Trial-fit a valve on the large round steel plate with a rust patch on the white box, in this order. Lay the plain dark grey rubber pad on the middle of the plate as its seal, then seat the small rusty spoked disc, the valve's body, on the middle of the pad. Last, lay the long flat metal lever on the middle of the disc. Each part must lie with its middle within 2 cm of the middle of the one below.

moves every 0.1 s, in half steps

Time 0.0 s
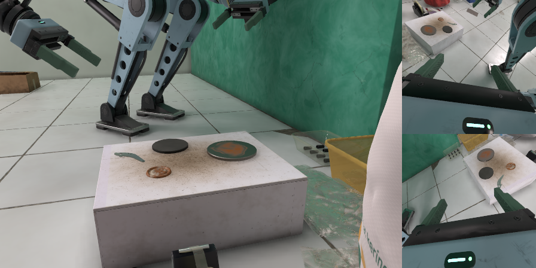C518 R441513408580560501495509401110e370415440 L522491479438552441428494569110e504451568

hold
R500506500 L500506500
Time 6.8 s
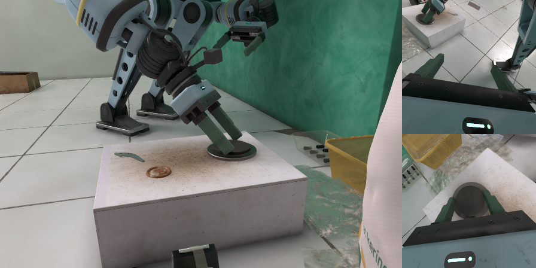C518 R516547380563574479468500405066e428450402 L522509479438552441428494569110e507468570

hold
hold
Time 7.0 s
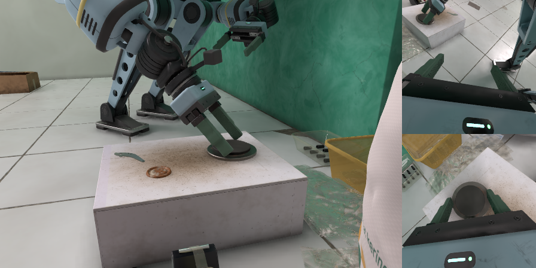C518 R516547380563574479468500405083e428450402 L522509479438552441428493569110e507468570

hold
R495488497500502500500
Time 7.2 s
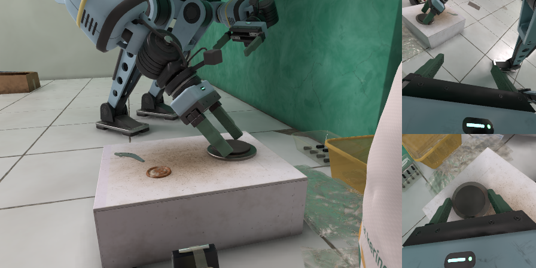C518 R516547380563574479468500405083e428450402 L522509479438552441428493569110e507468570

R488470492500506500500
R470462479500520500500
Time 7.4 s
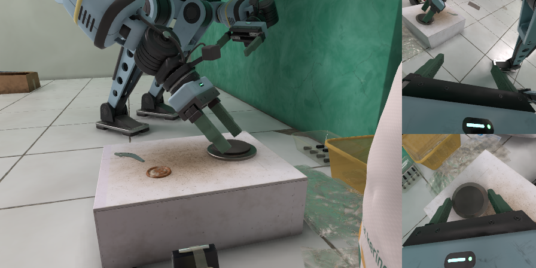C518 R514544379563574477466500406083e426448400 L522509479438552441428493569110e507468570

R444466462500542498500e437502524
R425476449497560496473
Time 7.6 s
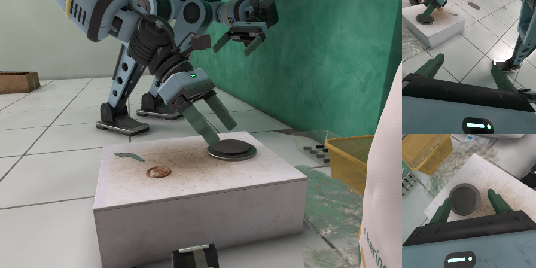C518 R509540375559574468453500412083e419447402 L522509479438552441428494569110e507468570

R416488443495568497500
R411500440495570497500
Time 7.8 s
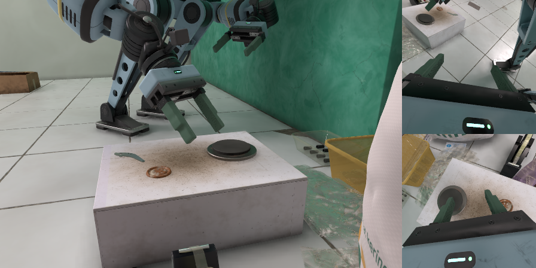C518 R500539369550573454433500426063e413450408 L522509479438552441428494569110e507468570

R412514441497568496500
R426524453497554496500
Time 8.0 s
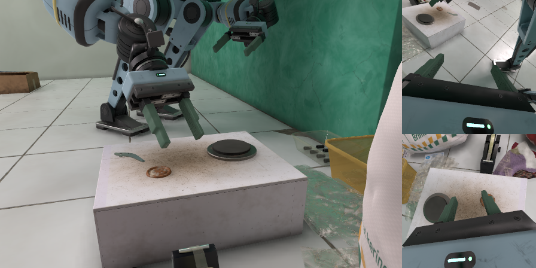C518 R491540362538572442416500446056e412452413 L522509479438552441428494569110e507468570

R449532469498530498500
R470532483498514500500
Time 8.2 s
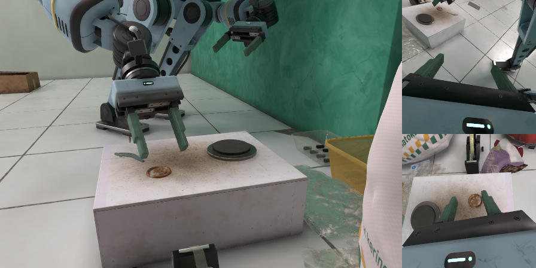C518 R485543359531572437410500456056e412455416 L522509479438552441428494569110e507468570

R488522492
R498512498
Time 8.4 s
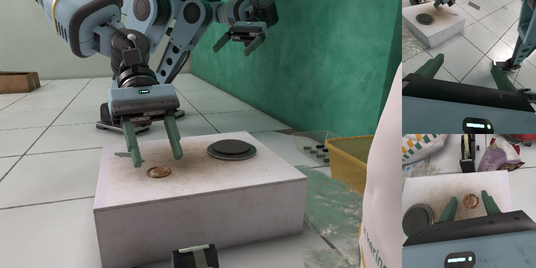C518 R483546358529571436409500458056e414456418 L522509479438552441428493569110e507468570

hold
hold
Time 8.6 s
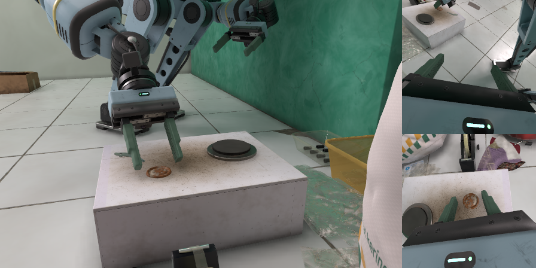C518 R483546358529571436409500458056e414456418 L522509479438552441428494569110e507468570

hold
R500502498
R500506498
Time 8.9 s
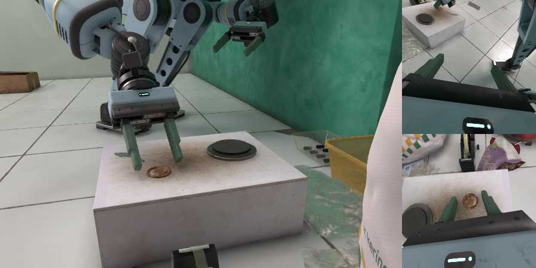C518 R483547358529571436409500458056e415456418 L522509479438552441428494569110e507468570

R500510498500500500494
R500510500
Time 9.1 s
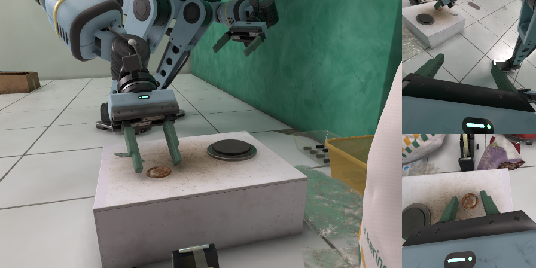C518 R483548357529571436409500458050e415457418 L522509479438552441428493569110e507468570

R500508500
R498508500
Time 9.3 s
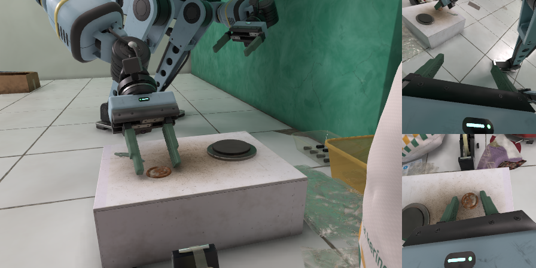C518 R483549357529571436409500458050e416457418 L522509479438552441428494569110e507468570

R500508500
R500508500
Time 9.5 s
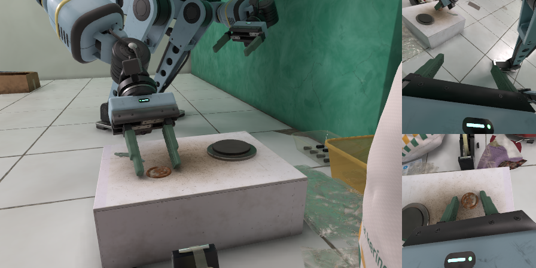C518 R483549358529571436409500458050e416457419 L522509479438552441428494569110e507468570

R500500500
hold
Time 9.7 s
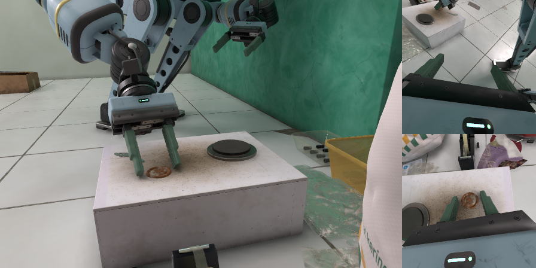C518 R483549358529571436409500458050e416457419 L522509479438552441428493569110e507468570

hold
hold
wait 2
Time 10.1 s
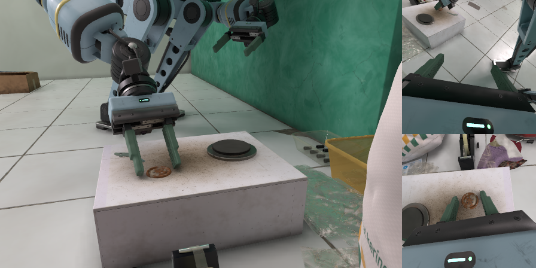C518 R483549358529571436409500458050e416457419 L522509479438552441428494569110e507468570

R500500500500500500480
hold
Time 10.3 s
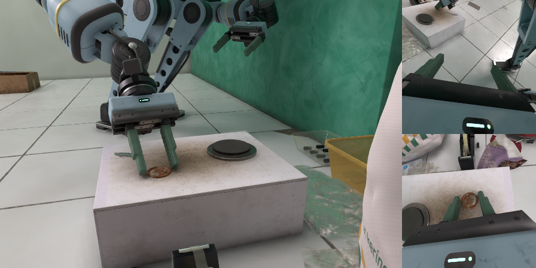C518 R483549358529571436409500458039e416457419 L522509479438552441428494569110e507468570

hold
hold
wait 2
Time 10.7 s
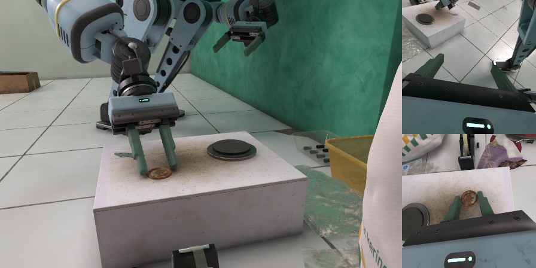C518 R483549358529571436409500458039e416457419 L522509479438552441428494569110e507468570

R505484503
R512466508500498500500
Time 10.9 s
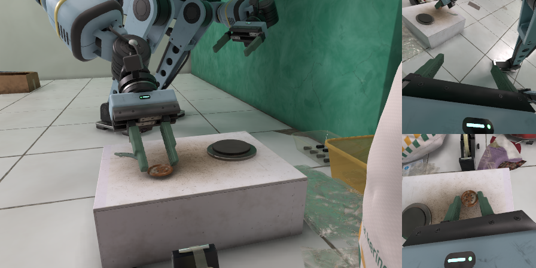C518 R484546358529571436409500458039e415457418 L522509479438552441428493569110e507468570

R530456521500492500500
R549456533500486500500
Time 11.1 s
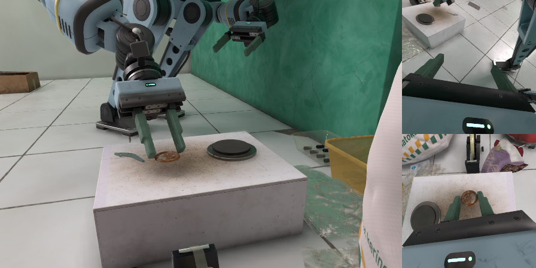C518 R488541361532571437411500455039e413455417 L522509479438552441428494569110e507468570

R564472547500482500500
R575486553500480500500
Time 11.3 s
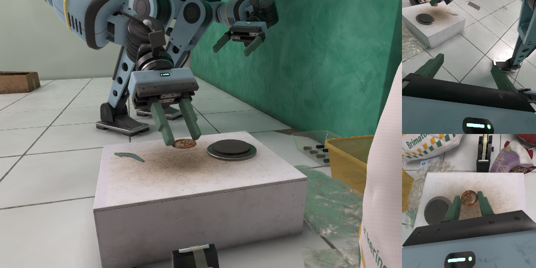C518 R495539366536571440414500449039e413455416 L522509479438552441428494569110e507468570

R580500558500478500500
R579506554500480500500
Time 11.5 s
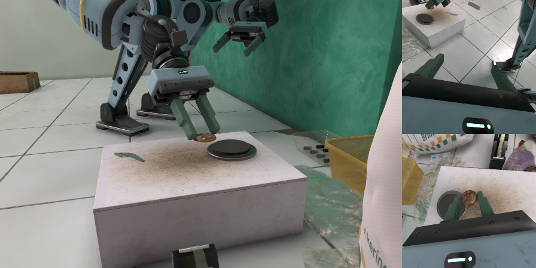C518 R504539373541571443419500442039e417456417 L522509479438552441428493569110e507468570

R568518548500484500500
R554526539500488500500
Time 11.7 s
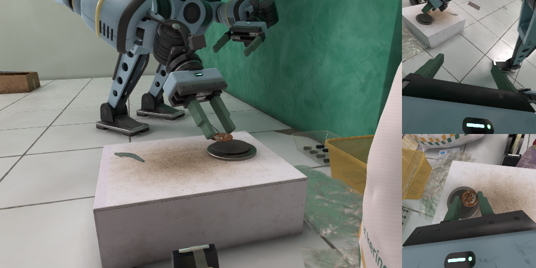C518 R511541378544571445422500438039e422459418 L522509479438552441428493569110e507468570

R533528524
R516522511
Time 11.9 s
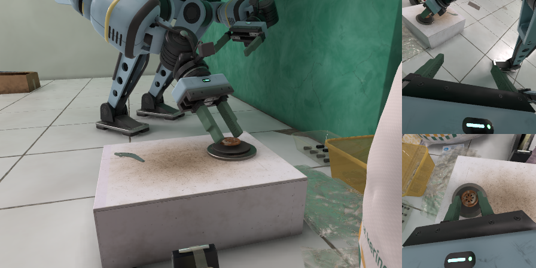C518 R514544380545571446423500436039e426460420 L522509479438552441428493569110e507468570

R505516505
R502510502
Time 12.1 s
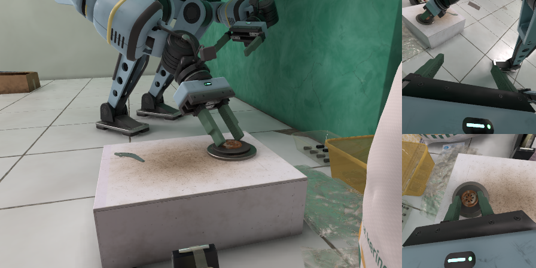C518 R514546380545571446423500436039e428461421 L522509479438552441428494569110e507468570

hold
hold
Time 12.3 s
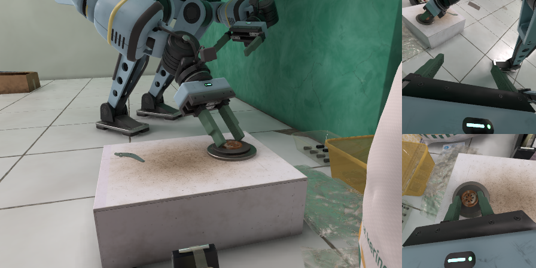C518 R514546380545571446423500436039e428461421 L522509479438552441428494569110e507468570

R498502500500500500516
hold
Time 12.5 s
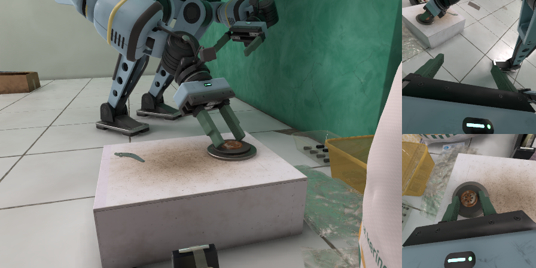C518 R514546380545571446423500436052e428461422 L522509479438552441428494569110e507468570

hold
hold
R500500500
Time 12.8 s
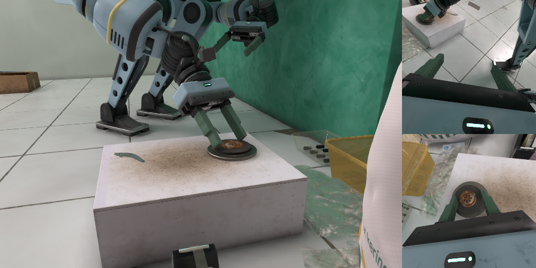C518 R514546380545571446423500436055e428461422 L522509479438552441428494569110e507468570

R494484499502504500500
R484470499506512497500
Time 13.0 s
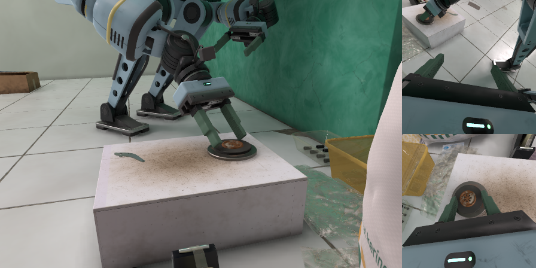C518 R514545380544571446422501437055e426461421 L522509479438552441428493569110e507468570

R471466495513534491500
R460474493518554486483
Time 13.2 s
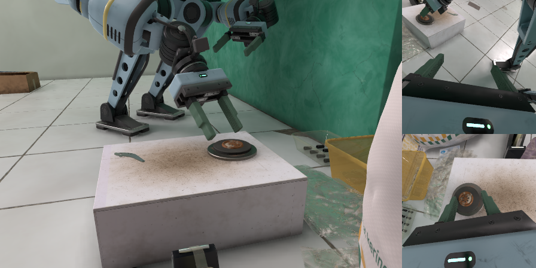C518 R511541380540572444416505446055e423460422 L522509479438552441428494569110e507468570

R456482494519564484500e488514545
R454490494521564484500e497516547
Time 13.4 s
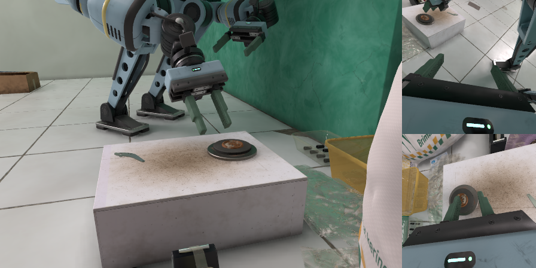C518 R507539379533574442408512463040e422462426 L522509479438552441428494569110e507468570

R456496496521564484500e502512542
R458498496519564484500
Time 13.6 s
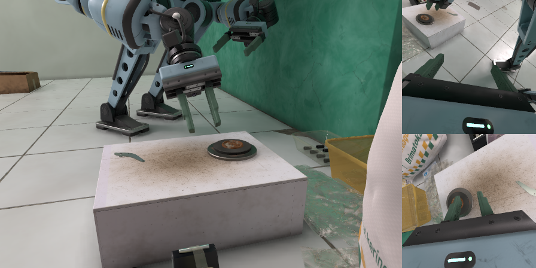C518 R501538378521578442403522493038e421463431 L522509479438552441428493569110e507468570

R459500498520564486500
R459500500522564486500
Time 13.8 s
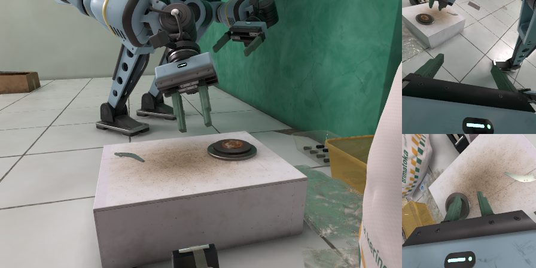C518 R496538378512582444405527519038e423464434 L522509479438552441428493569110e507468570

R459500500521564484500
R459502500519564484500
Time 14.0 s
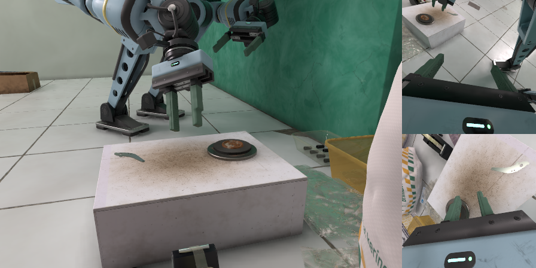C518 R492538378504586449415529543038e424465437 L522509479438552441428493569110e507468570

R461504499519564484500
R464502501521564484500
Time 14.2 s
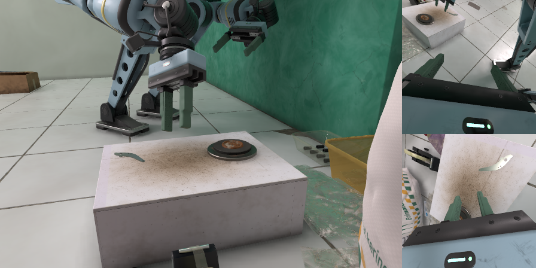C518 R488538378497590456430530565038e426466440 L522509479438552441428494569110e507468570

R462502501521562484500
R462502501521562484500
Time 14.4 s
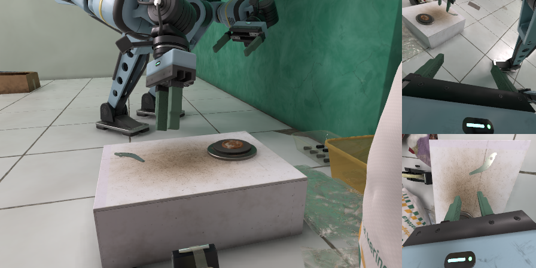C518 R483539378494593465449527582038e427466442 L522509479438552441428494569110e507468570

R462502501521564484500e522506518
R462504501522564486500
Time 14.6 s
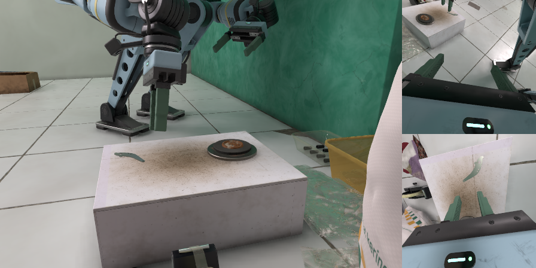C518 R479539378492596474472523593038e429467444 L522509479438552441428494569110e507468570

R462508503522564486500
R462510501519562484500
